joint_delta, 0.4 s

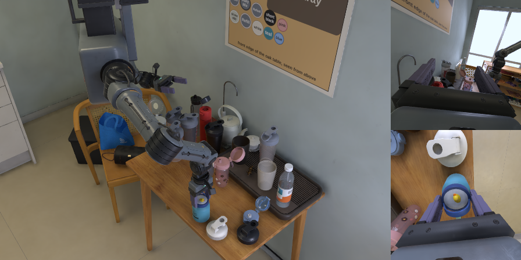R joints 75 72 -120 111 -48 -19 3, 311 -393 113, 0 1 -100, -87 -50 -1, 66. L joints 1 72 -78 131 47 23 -149, 312 147 354, 70 -69 17, -70 -71 0, 94. Torso joints 538. Base. Camera 87 -1533 1410, 14 77 -62, 98 -19 -2

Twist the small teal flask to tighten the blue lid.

R496493499493500502502490 L500500500500500500500500 B500500500
